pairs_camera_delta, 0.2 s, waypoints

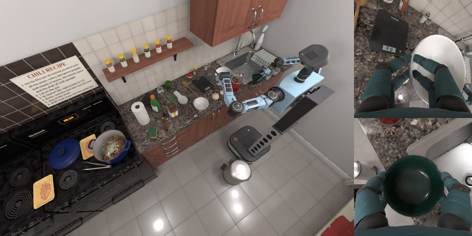R 874 -437 1527, -48 48 73, 0 -84 55, 103, tips 20 -59 131, 19 61 131, -19 57 132, -19 -55 132. L 391 -383 1350, 3 -22 98, 66 -73 -19, 0, tips 19 6 130, 19 -8 130, -19 -10 130, -19 4 130. Base. Camera 1186, -7 -53 -85

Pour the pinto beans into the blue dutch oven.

R: position x=+4 y=+14 z=+23 rotation rx=-0.3 ry=+0.3 rz=-0.1 grip=-15 thumb thumb_x=-1 thumb_y=+33 thumb_z=+1 index index_x=+0 index_y=-53 index_z=-3 middle middle_x=+0 middle_y=-50 middle_z=-4 ring ring_x=+0 ring_y=+48 ring_z=-4 | L: position x=+0 y=-1 z=+0 rotation rx=+0.2 ry=+0.3 rz=-0.2 thumb thumb_x=+0 thumb_y=-23 thumb_z=-15 index index_x=-1 index_y=+38 index_z=-32 middle middle_x=-1 middle_y=+31 middle_z=-21 ring ring_x=-1 ring_y=-28 ring_z=-19 | base forward=+0 left=+0 turn_left=+0.0
